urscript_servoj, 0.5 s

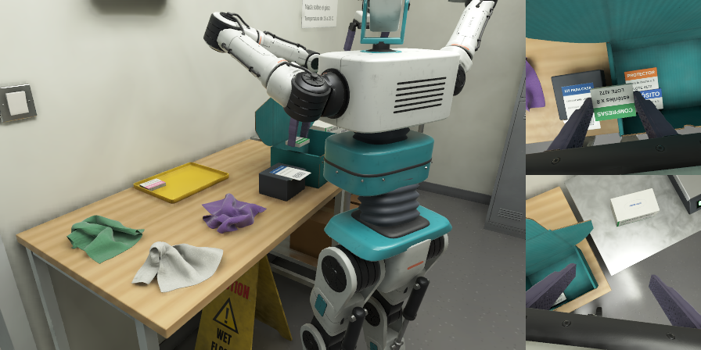R joints -11 136 37 102 124 -81 45, 448 -301 400, 34 -6 -94, -17 -99 0, 128. L joints 117 18 -107 119 103 -76 121, 349 50 161, 12 7 -99, 43 -90 -1, 69. Torso joints 398. Base. Camera -642 752 536, 80 -46 -38, -50 -87 -1
servoj([-0.1920, 2.3791, 0.6498, 1.7886, 2.1703, -1.4213, 0.7905]) # right
rq_move(0) # right
servoj([2.0465, 0.3174, -1.8594, 2.0851, 1.7944, -1.3299, 2.1195]) # left
rq_move(118) # left
set_torso([0.398])
set_base([0.000, 0.000, 0.0000])

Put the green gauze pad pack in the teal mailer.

servoj([1.9131, 0.0967, -1.9181, 1.8013, 1.7189, -1.2701, 2.0740]) # left
rq_move(122) # left
set_base([0.000, 0.000, -0.0001])
